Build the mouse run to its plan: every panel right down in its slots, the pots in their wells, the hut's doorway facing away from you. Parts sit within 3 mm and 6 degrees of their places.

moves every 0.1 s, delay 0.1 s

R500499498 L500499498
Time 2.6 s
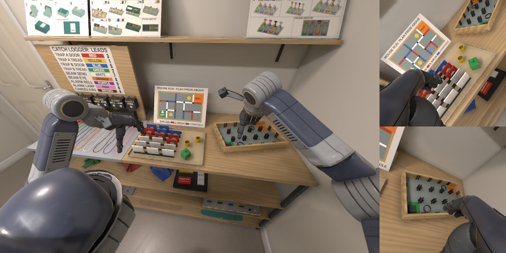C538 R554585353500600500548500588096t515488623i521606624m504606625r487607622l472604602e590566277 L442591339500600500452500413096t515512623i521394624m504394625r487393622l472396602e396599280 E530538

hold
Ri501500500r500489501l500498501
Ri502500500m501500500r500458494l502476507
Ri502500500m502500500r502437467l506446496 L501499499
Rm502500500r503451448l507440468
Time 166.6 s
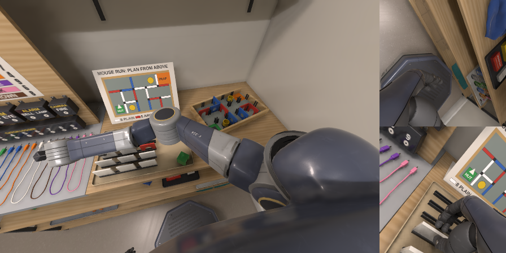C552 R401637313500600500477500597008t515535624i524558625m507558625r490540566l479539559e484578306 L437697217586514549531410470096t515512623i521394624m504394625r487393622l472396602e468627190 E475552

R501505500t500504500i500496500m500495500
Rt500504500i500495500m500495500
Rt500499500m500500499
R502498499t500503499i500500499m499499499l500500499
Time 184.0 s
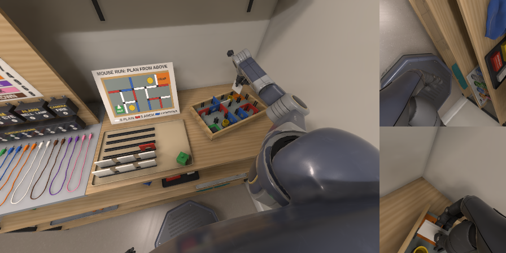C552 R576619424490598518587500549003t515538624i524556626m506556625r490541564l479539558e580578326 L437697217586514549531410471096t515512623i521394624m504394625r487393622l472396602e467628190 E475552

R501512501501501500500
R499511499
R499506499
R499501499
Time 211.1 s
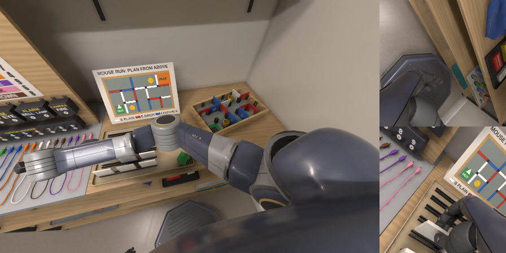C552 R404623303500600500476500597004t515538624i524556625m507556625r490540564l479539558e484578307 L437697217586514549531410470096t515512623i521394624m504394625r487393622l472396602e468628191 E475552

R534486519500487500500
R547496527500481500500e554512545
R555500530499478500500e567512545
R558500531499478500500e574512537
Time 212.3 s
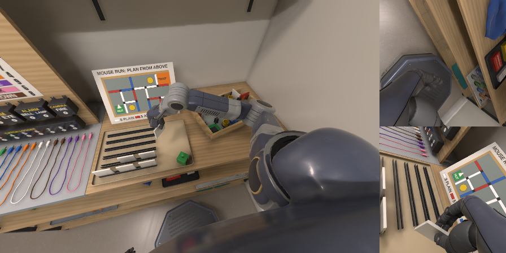C552 R469618341499600500408499539004t515538624i524556625m507556625r490540564l479539558e572589326 L437697217586514549531410470096t515512623i521394624m504394625r487393622l472396602e467628190 E475552

R557500532500477499500e536501479
R557500532500477500500e525499484
R557500531500476500500e517497489
R558499531500476499500e510493496
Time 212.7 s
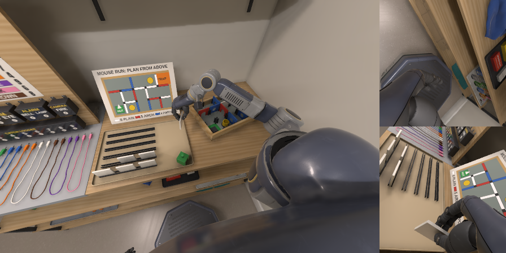C552 R494618356499600500400499506004t515538624i524556625m507556625r490540564l479539558e584589319 L437697217586514549531410470096t515512623i521394624m504394625r487393622l472396602e467628190 E475552

R557499531500476499500e504489502
R556499530500476499500e499484508
R554500529500477499500e494482512
R549501526501480499500e490483515
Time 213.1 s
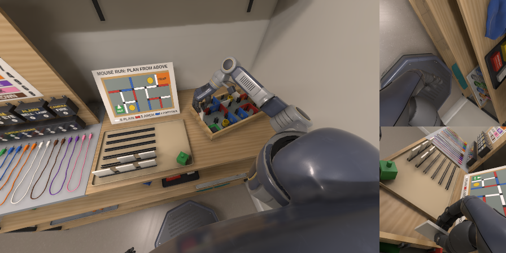C552 R519619370499600500404499471004t515538624i524556625m507557625r490540564l479539558e585583321 L437697217586514549531410470096t515512623i521394624m504394625r487393622l472396602e467628190 E475552

R535501519501485499500e490484513
R521501511500490499500
R510500504
hold
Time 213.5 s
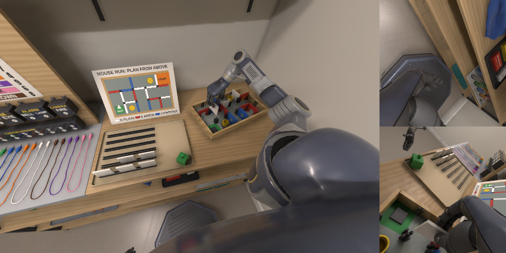C552 R533620378499600499412498453004t515538624i524556625m507557625r490540564l479539558e581579324 L437697217586514549531410470096t515512623i521394624m504394625r487393622l472396602e467628190 E475552

R500499499501499499500
hold
R499499499500500499500
hold
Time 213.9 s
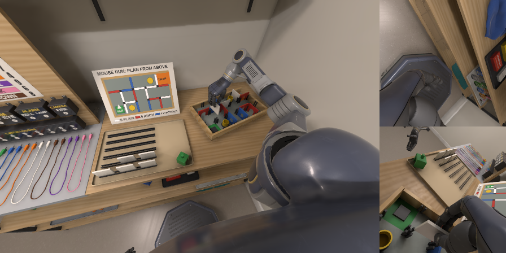C552 R533619378499600500412500452004t515538624i524556625m507557625r490540564l479539558e581578325 L437697217586514549531410470096t515512623i521394624m504394625r487393622l472396602e467628190 E475552

hold
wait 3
R499500498
hold
R499499499
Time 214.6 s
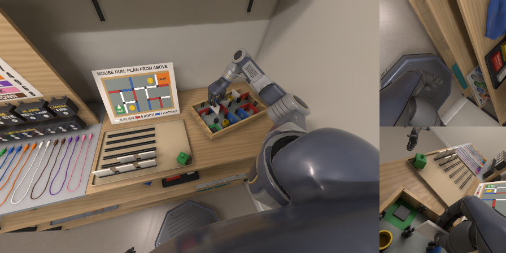C552 R533620378500600500412500452004t515538624i524556625m507557625r490540564l479539558e581578325 L437697217586514549531410470096t515512623i521394624m504394625r487393622l472396602e467628190 E475552

hold
hold
R500500498502501502500
R500501498503503503500
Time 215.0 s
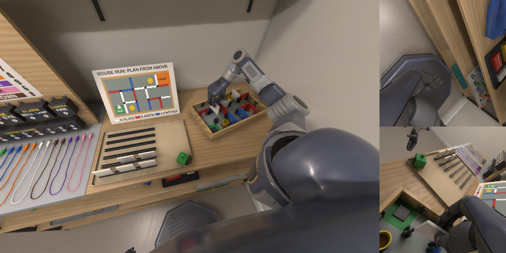C552 R533620378499600501412499452004t515538624i524556625m507557625r490540564l479539558e582579324 L437697217586514549531410471096t515512623i521394624m504394625r487393622l472396602e467628190 E475552

R500502498
R500502498
R500504498501500501500
R500506498502500501500
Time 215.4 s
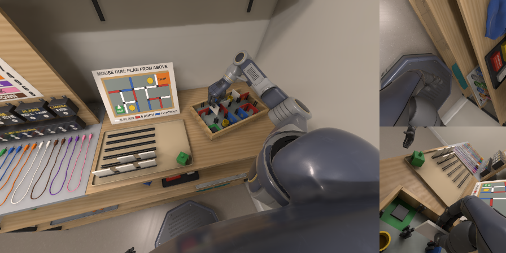C552 R533621378497600503411499454004t515538624i524556625m507557625r490540564l479539558e583581323 L437697217586514549531410471096t515512623i521394624m504394625r487393622l472396602e467628190 E475552

R500508498503500502500
R501508498504500502500
R500505498503500502500
hold
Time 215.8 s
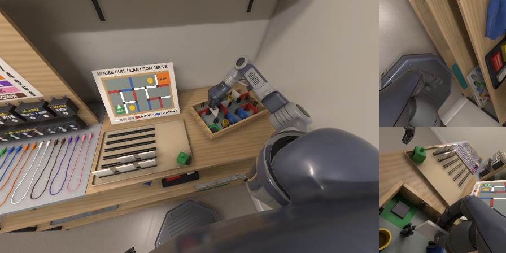C552 R532625378494600507411498454004t515538624i524556625m507557625r490540564l479539558e585584320 L437697217586514549531410470096t515512623i521394624m504394625r487393622l472396602e467628190 E475552

R500499499501500500500
hold
hold
hold
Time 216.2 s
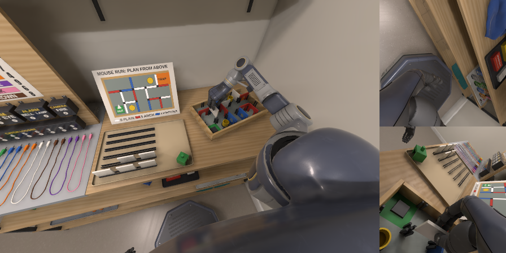C552 R533625378494600508411498454004t515538624i524556625m507557625r490540564l479539558e585584320 L437697217586514549531410470096t515512623i521394624m504394625r487393622l472396602e467628190 E475552

R500501498501500501500
R500502498502500502500
R500503498502500501500
R500504498
R501503497
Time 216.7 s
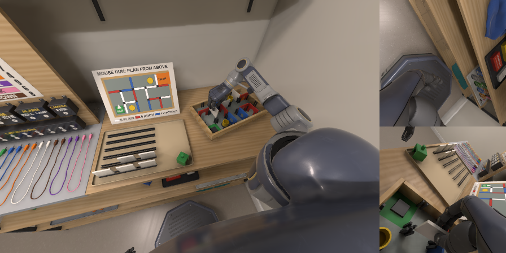C552 R533626378493599510411498454004t515538624i524556625m507557625r490540564l479539558e586586319 L437697217586514549531410470096t515512623i521394624m504394625r487393622l472396602e467628190 E475552

hold
R500499498498500499500
R499500500496500498500
R499502501497500498500
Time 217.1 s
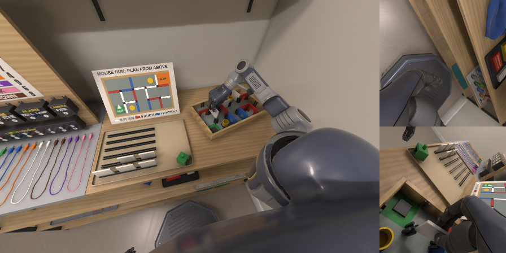C552 R533627377494599508411498454004t515538624i524556625m507556625r490540564l479539558e585586320 L437697217586514549531410470096t515512623i521394624m504394625r487393622l472396602e467628190 E475552

R499504501498500498500
R499506500498500499500
R499508500498500499500
R498510500498500499500e496499504
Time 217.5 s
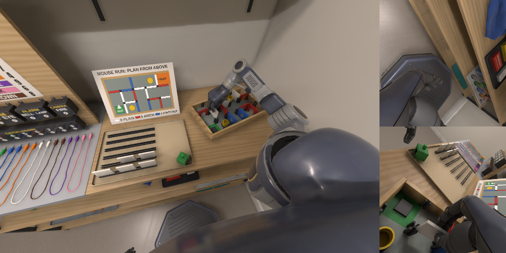C552 R533629378496600504411498454004t515538624i524556625m507557625r490540564l479539558e583586321 L437697217586514549531410470096t515512623i521394624m504394625r487393622l472396602e467628190 E475552

R499511500
R499511500
R500510499
R500507499
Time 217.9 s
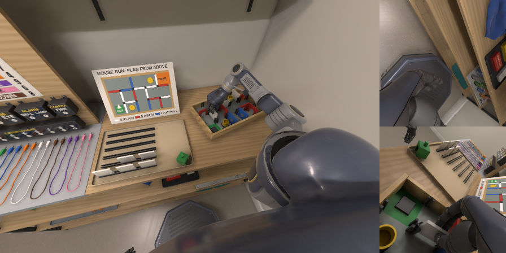C552 R532634378496600503411498454004t515538624i524556625m507557625r490540564l479539558e582586321 L437696217586514549531410471096t515512623i521394624m504394625r487393622l472396602e467628190 E475552

R500504499
hold
hold
R500500499
